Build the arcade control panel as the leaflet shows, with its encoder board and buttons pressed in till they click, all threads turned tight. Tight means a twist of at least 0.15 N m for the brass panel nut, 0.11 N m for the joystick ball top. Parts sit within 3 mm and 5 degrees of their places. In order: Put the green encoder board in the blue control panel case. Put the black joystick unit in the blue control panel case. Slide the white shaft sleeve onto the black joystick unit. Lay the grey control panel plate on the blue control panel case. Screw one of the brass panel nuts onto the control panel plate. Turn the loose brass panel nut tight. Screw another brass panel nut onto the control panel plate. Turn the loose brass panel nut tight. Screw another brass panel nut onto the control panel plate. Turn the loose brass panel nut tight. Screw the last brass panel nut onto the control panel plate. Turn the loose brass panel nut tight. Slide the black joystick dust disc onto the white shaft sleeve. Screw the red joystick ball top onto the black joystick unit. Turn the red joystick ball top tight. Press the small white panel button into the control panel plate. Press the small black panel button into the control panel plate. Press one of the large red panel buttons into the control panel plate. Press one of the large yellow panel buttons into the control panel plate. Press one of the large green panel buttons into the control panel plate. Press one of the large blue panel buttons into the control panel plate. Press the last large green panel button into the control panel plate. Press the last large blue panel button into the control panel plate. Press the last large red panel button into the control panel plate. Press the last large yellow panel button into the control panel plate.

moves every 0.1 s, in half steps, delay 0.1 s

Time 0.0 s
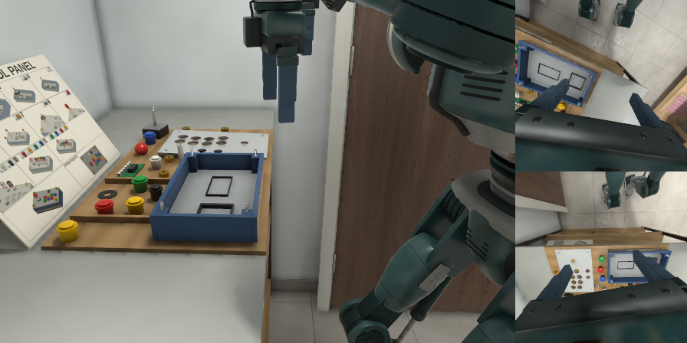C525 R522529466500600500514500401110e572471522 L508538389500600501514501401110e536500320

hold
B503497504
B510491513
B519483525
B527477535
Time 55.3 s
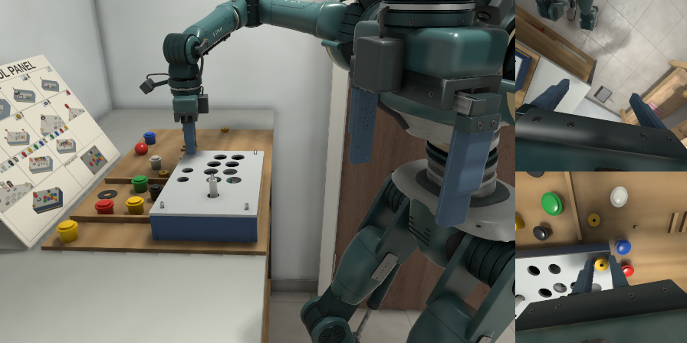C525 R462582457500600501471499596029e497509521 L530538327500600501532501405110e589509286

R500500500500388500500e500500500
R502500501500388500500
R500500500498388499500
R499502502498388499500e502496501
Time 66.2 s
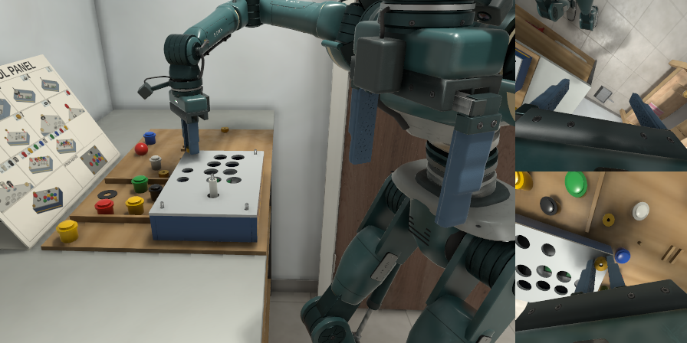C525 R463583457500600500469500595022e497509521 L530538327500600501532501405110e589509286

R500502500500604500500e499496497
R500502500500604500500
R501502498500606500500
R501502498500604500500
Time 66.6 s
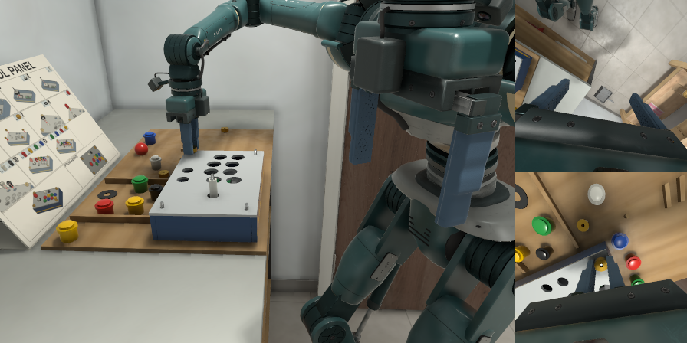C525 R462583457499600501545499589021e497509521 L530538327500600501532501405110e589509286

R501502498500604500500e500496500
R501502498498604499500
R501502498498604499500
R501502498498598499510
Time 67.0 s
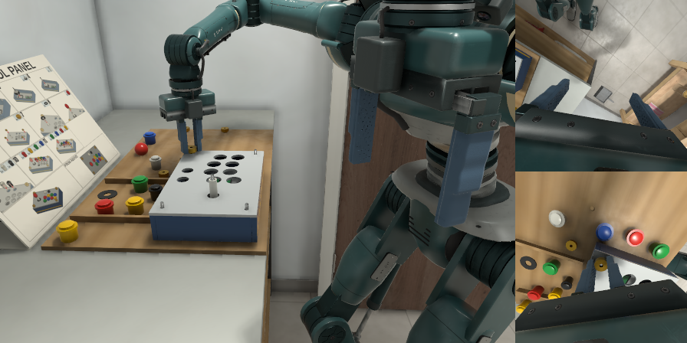C525 R463583457500600501595500532021e497509521 L530538327500600501532501405110e589509286

R501502498500562500508e499494497
hold
hold
R500500500498492499500
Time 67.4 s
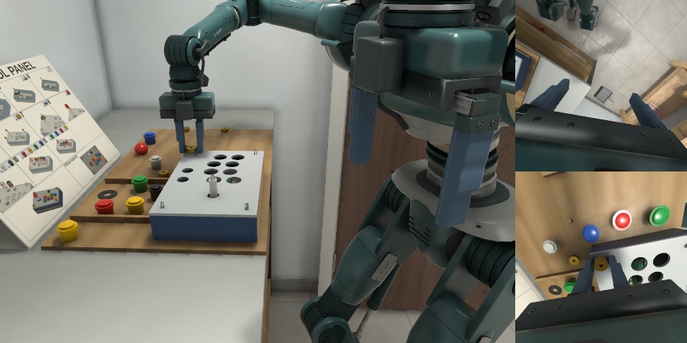C525 R463583457499600501600501496029e497508521 L530538327500600501532501405110e589509286

R499500502500454500500
R499500502500412500500
R500500500500392500500
R500500500500388500500e500498500
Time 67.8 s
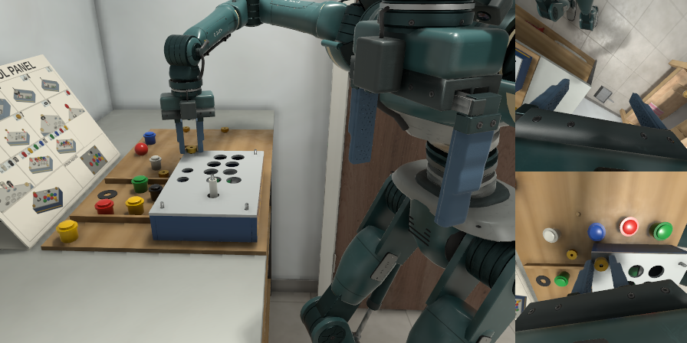C525 R463583457500600501592500539029e497509521 L530538327500600501532501405110e589509286

R500500500500388500500
R498500499500388500500
R500500500500388500500
R500500500500386500500e500498500
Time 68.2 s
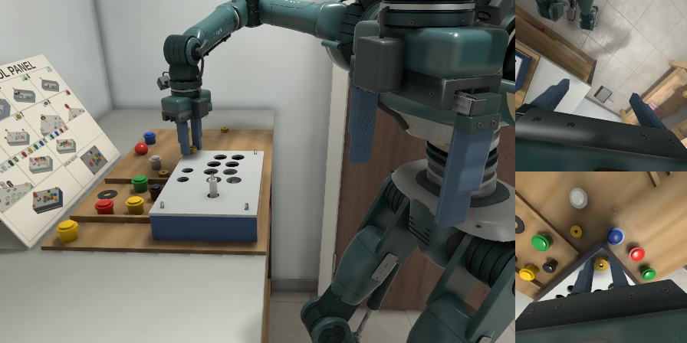C525 R462583457500600501533499594029e497509521 L530538327500600501532501405110e589509286

R500500500500388500500
R500500500499388502500
R500500500499388502500e503500503
R500500500500388500500
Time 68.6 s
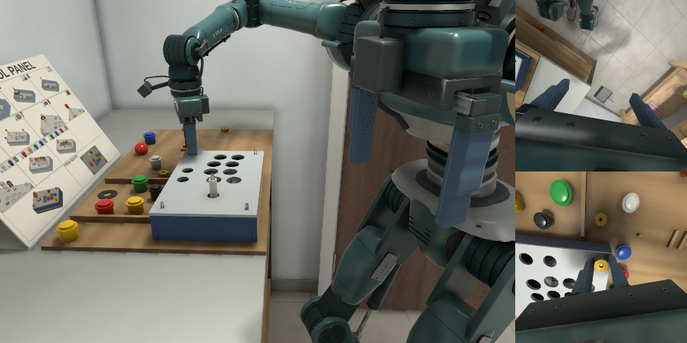C525 R463583457500600501452499588029e497509521 L530538327500600501532501405110e589509286

R501500498500388500500
R500500500500388500500e500500500
R499500502500386500500
R500500500500386500500
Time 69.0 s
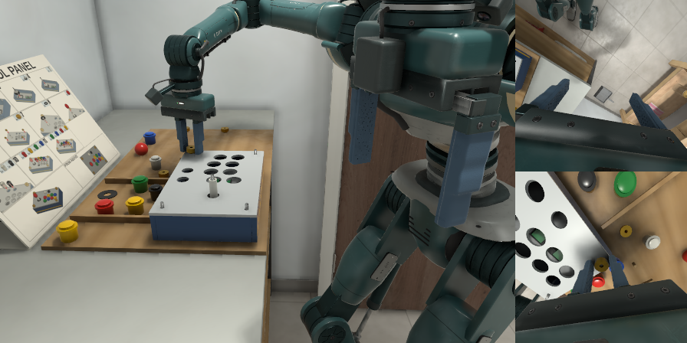C525 R463583457500600501403500524029e497509521 L530538327500600501532501405110e589509286

R500500500500388500500e500500500
R500500500500388500500
R500500500500388500500
R500500500500388500500e500500500
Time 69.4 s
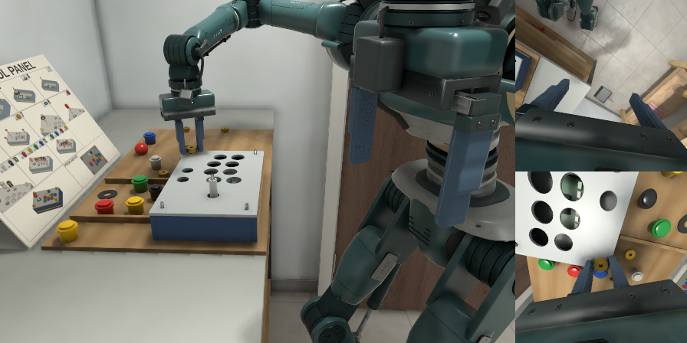C525 R463583457500600501418500443029e497510521 L530538327500600501532501405110e589509286

R500500500500388500500
R500500500500388500500
R500500500500388500500e500498500
R500500500500388500500
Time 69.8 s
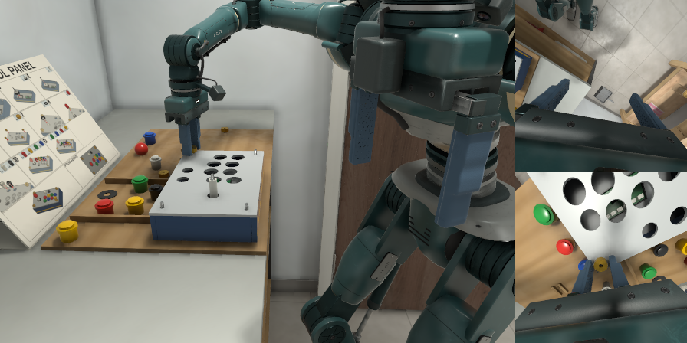C525 R463583457500600501487501401029e497510521 L530538327500600501532501405110e589509286

R500500500500386500500
R500500500500394500500
R500500500500434500500
R500500500500476500500
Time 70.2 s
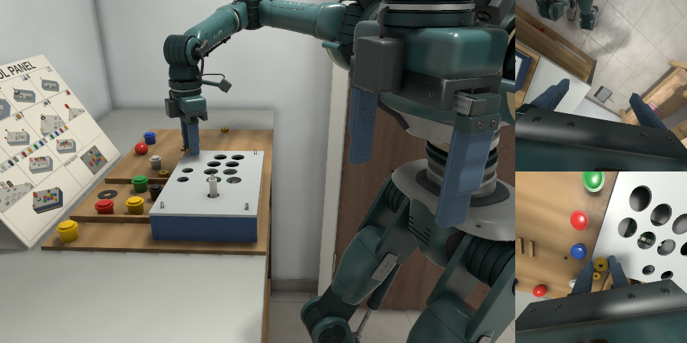C525 R463583457500600501560501420029e497511521 L530538327500600501532501405110e589509286

hold
hold
R500500500500502500484
hold
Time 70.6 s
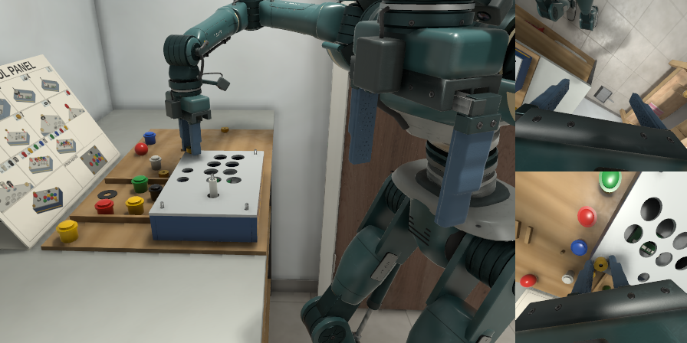C525 R463583457500600501564501423029e497511521 L530538327500600501532501405110e589509286

R500500500500500500500
hold
R500500500500508500500e499494497
R500500500500546500500e499494497
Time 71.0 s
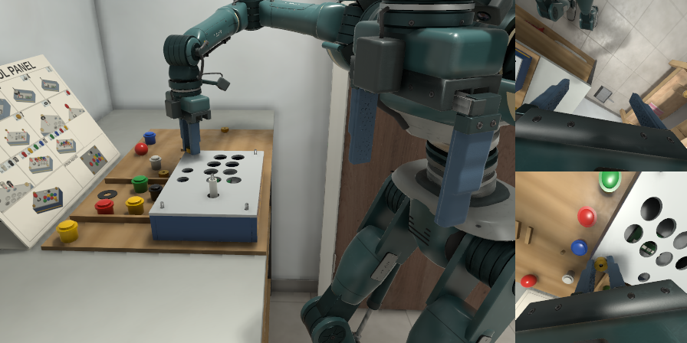C525 R463583457500600501563501422022e497510521 L530538327500600501532501405110e589509286

R500500500500588500500
R500500500500608500500
R500500500500612500500e499496497
R500500500500612500500
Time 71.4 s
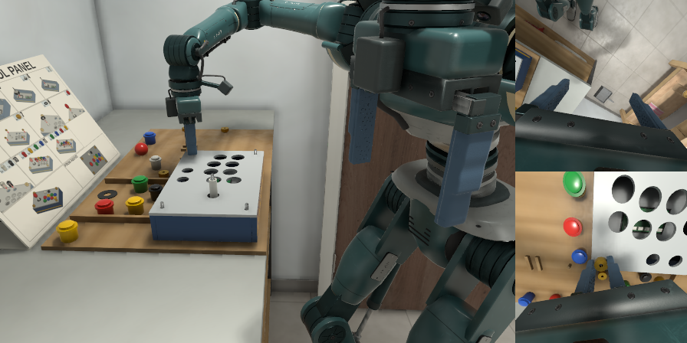C525 R463583457500600501504501400022e497510521 L530538327500600501532501405110e589509286

R500500500500612500500
R500500500500612500500
R500500500500614500500e499496497
R500500500500614500500
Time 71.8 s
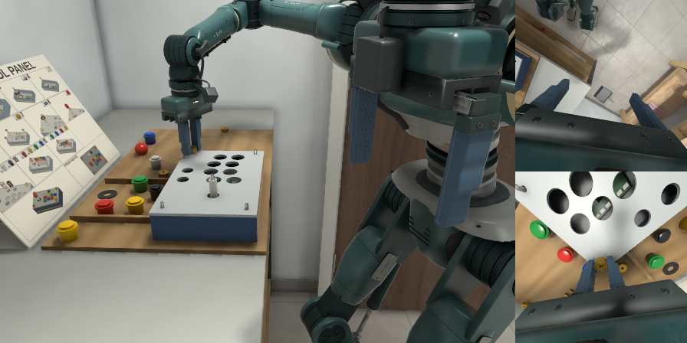C525 R463583457500600501429500430022e497510521 L530538327500600501532501405110e589509286

R501500498500612500500
R501498498500612500500
R500498500500612500500e499494497
R498498499500612500500
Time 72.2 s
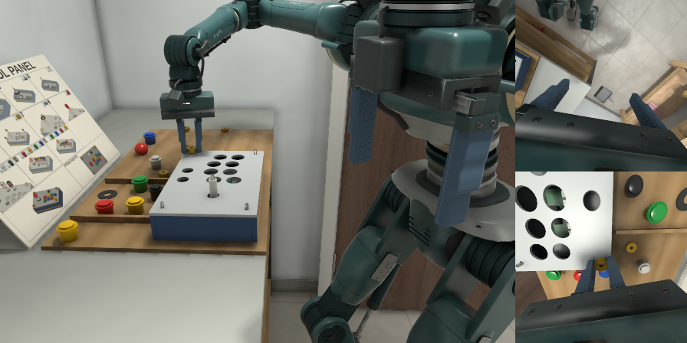C525 R463583457500600501400500506022e497509521 L530538327500600501532501405110e589509286

R498498499500612500500
R498498499500612500500
R498498499500614500500e500496500
R498498499500614500500
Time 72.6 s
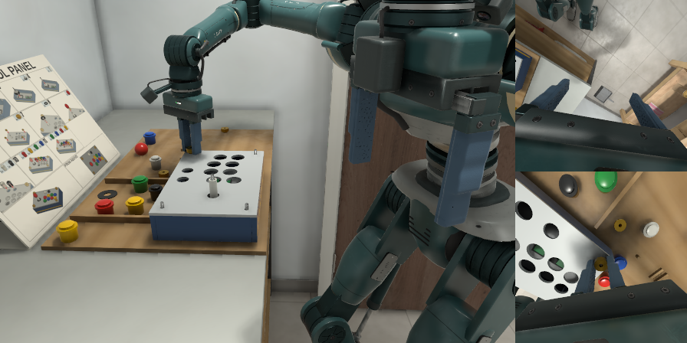C525 R463583457500600501438499578022e497509521 L530538327500600501532501405110e589509286

R498498499500612500500
R498498499500612500500e499496497
R498498499500614500500
R498498499500614500500
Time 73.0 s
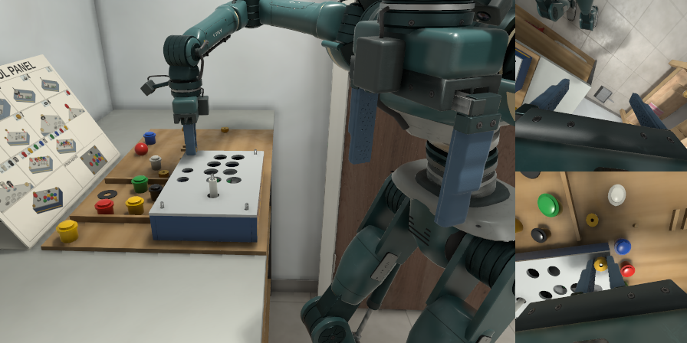C525 R463583457501600501516499599022e497509521 L530538327500600501532501405110e589509286

R498498499500612500500
R498498499502612501500e500496500
R498498499502612501500
R500498500500614500500e499496497
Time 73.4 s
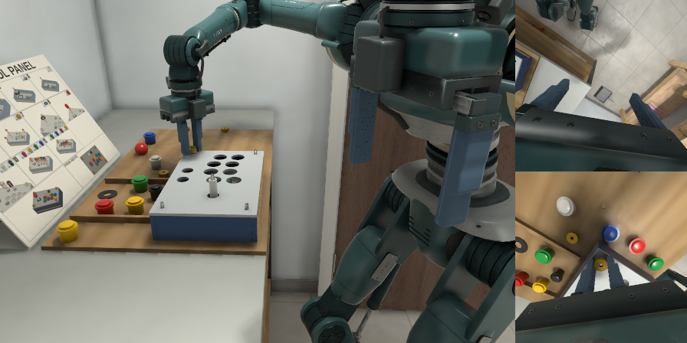C525 R463583457500600501584499554022e497509521 L530538327500600501532501405110e589509286

R500498500500606500510
R500498500500566500507
R500498500500524500500
hold
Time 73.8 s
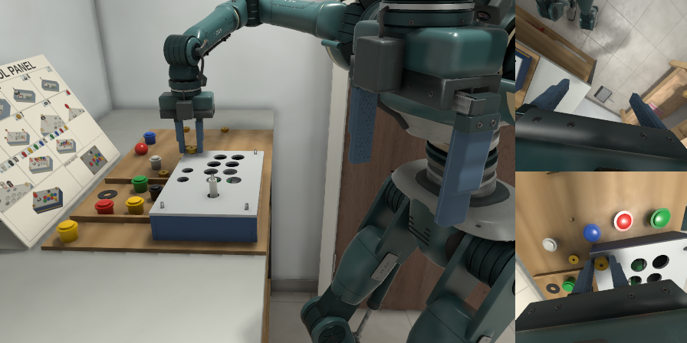C525 R463583457500600501600500496029e497508521 L530538327500600501532501405110e589509286

R500502500500492500500
R500502500500452500500
R500500500500410500500e499496497
R500500500500392500500
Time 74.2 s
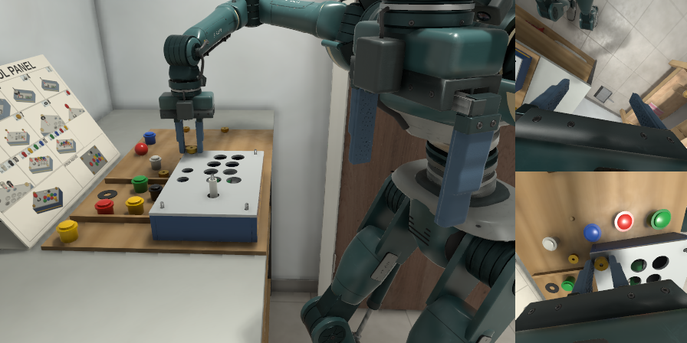C525 R463583457500600501598500519029e497508521 L530538327500600501532501405110e589509286

R500500500500388500500
R500500500500388500500
R500500500500388500500e500498500
R500500500500388500500
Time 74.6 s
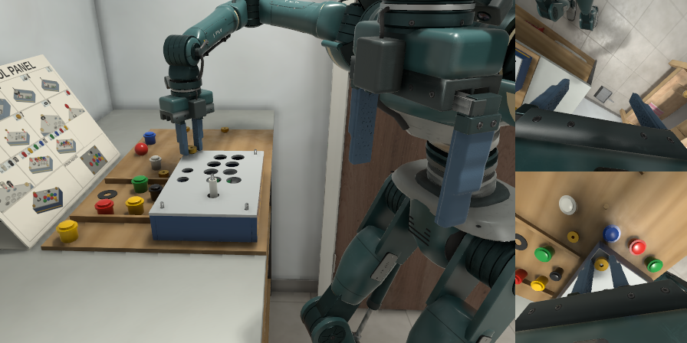C525 R463583457500600501552499585029e497509521 L530538327500600501532501405110e589509286

R500500500500386500500
R500500500500386500500
R500500500499388502500e503498503
R500500500499388502500
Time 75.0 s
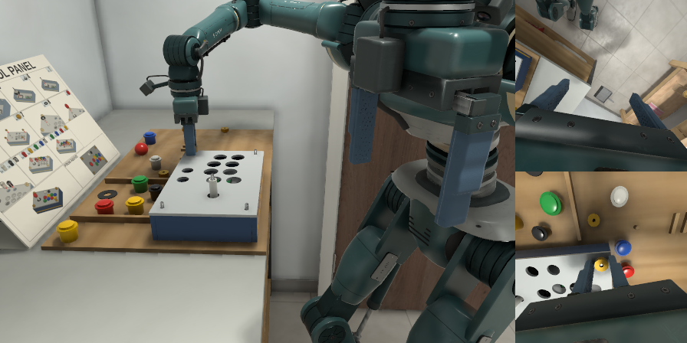C525 R462583457500600501471499596029e497509521 L530538327500600501532501405110e589509286

R500498500500388500500
R500500500500388500500e500500500
R500500500500388500500
R500500500500388500500
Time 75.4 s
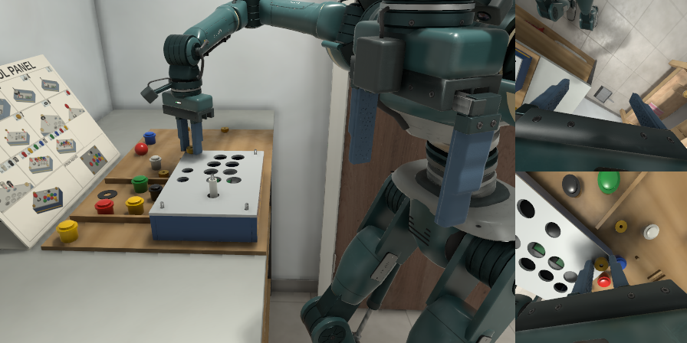C525 R463583457500600501410499543029e497509521 L530538327500600501532501405110e589509286

R500500500500388500500
R499500502500386500500e499498497
R500500500500386500500
R500500500500388500500
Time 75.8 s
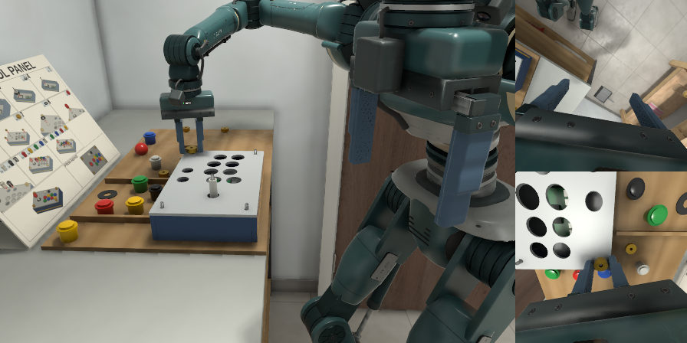C525 R463583457500600501408500462029e497510521 L530538327500600501532501405110e589509286

R500500500500388500500e500500500
R500500500500388500500
R500500500500388500500
R500500500500386500500e500500500
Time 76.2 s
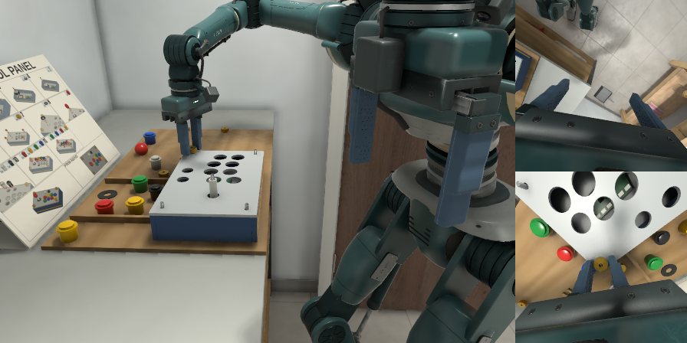C525 R463583457500600501467501406029e497510521 L530538327500600501532501405110e589509286

R500500500500388500500
R500500500500388500500
R500500500500396500500e500498500
R499500502500434500500
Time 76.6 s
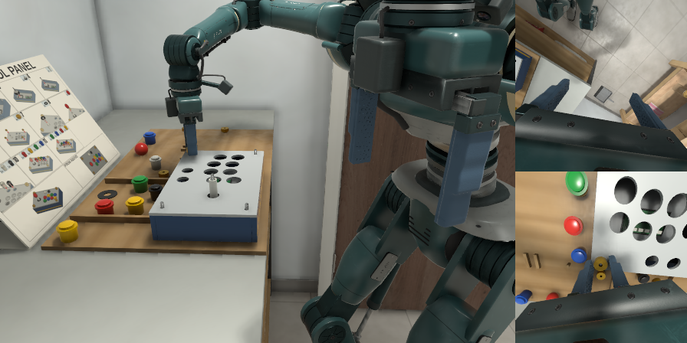C525 R463583457500600501547501412029e497510521 L530538327500600501532501405110e589509286

R500500500500476500500
hold
hold
R500500500500500500484
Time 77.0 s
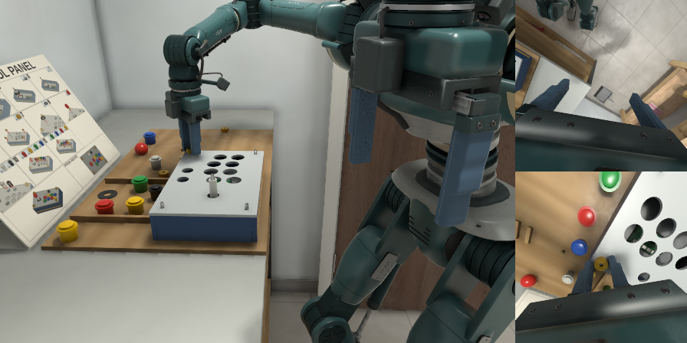C525 R463583457500600501563500423029e497510521 L530538327500600501532501405110e589509286

hold
hold
hold
R500500500500524500500
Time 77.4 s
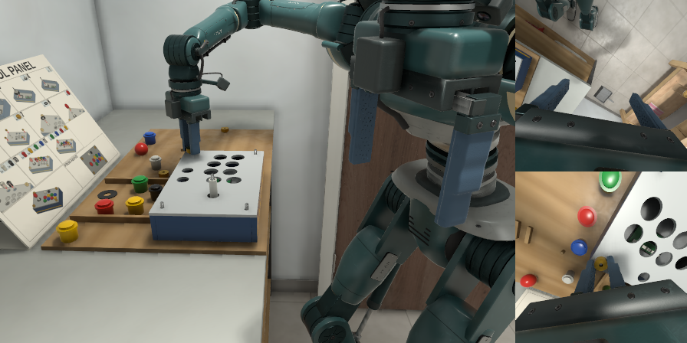C525 R463583457500600501564500423023e497510521 L530538327500600501532501405110e589509286

R500500500500566500500
R500500500500596500500
R500500500500606500500e499496497
R500500500500608500500
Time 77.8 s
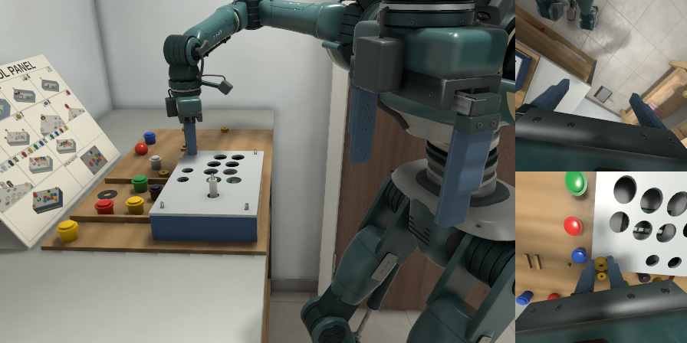C525 R463583457500600501507501400023e497510521 L530538327500600501532501405110e589509286

R500500500500608500500
R500500500500606500500
R501500498500606500500e499494497
R501500498501606498500
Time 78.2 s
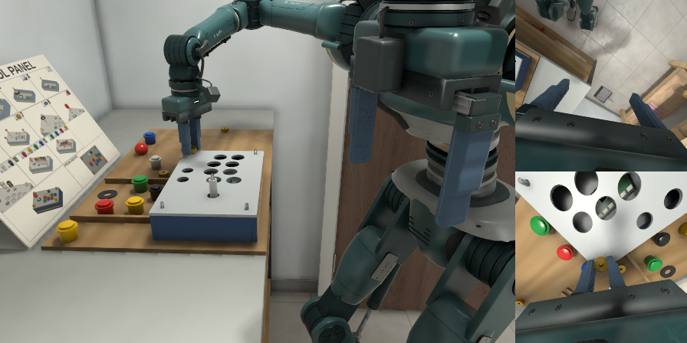C525 R463583457500600501434500425023e497510521 L530538327500600501532501405110e589509286

R501500498501608498500
R501500498500608500500
R501500498500606500500
R501500498500606500500e500496500
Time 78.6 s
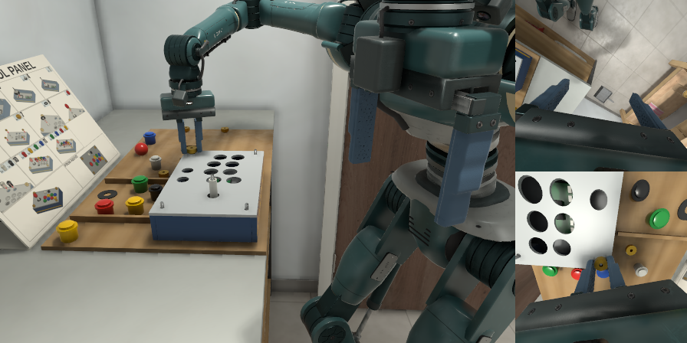C525 R463583457500600501400500495023e497510521 L530538327500600501532501405110e589509286

R499500497500606500500
R499500497500606500500
R499500497500608500500e500496500
R498500499500608500500
